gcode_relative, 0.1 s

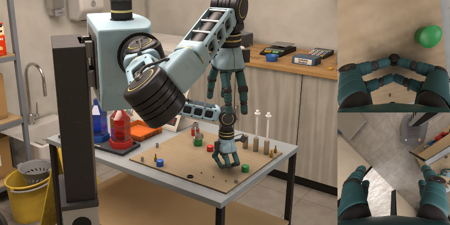R 242 -341 484, 0 0 -100, 0 100 0, 112, tips 19 -66 131, 19 66 131, -19 66 131, -19 -66 131. L 466 223 9, 0 0 -100, 19 -98 0, 11, tips 19 14 108, 19 -13 108, -19 -6 108, -19 6 108. Base. Camera -156 -1362 839, 23 92 -33, 97 -25 -1

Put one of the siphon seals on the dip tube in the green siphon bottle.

T2 G91 G1 X0.0 Y-0.1 Z1.9 A0.0 B0.0 C0.0 S7.4
